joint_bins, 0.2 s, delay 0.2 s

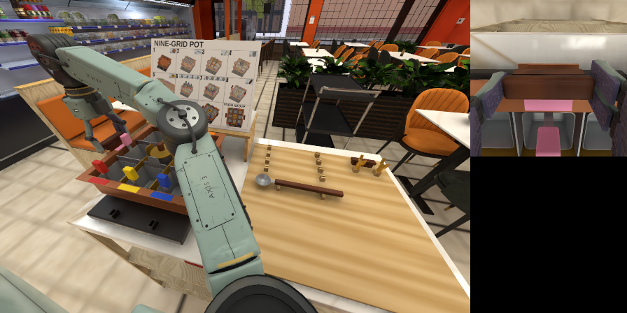R joints -38 114 -86 49 -73 108 -6, 490 572 1045, -1 0 -100, 99 12 -1, 82. Torso joints 605. Base. Camera 235 31 1344, 71 27 -65, 36 -93 0

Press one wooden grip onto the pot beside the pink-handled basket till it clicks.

130 127 128 132 128 126 130 156 128 128 128 128
